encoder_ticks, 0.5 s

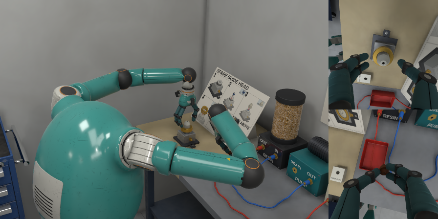R joints 59 72 -38 126 67 -91 153, 465 -260 992, 42 -2 -91, -2 -100 1, 11, tips 0 -15 145, 12 14 146, -12 13 146. L joints 93 32 -65 65 85 -95 -137, 562 65 970, 1 0 -100, 99 -15 1, 65, tips 0 42 145, 12 -41 147, -12 -40 147. Torso joints 477. Base. Camera -679 -1024 1868, 63 63 -45, 71 -70 1
2724,2866,1621,3476,2807,1014,3786,11,0,-15,145,12,14,146,-12,13,146,3108,2410,1308,2792,3013,968,494,65,0,42,145,12,-41,147,-12,-40,147,477,0,0,2048

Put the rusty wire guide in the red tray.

2795,2761,1580,3339,2778,1011,3711,0,0,2,138,12,-3,138,-12,2,142,3107,2574,1371,3130,2988,987,669,102,0,61,145,12,-62,147,-12,-62,147,477,0,0,2048
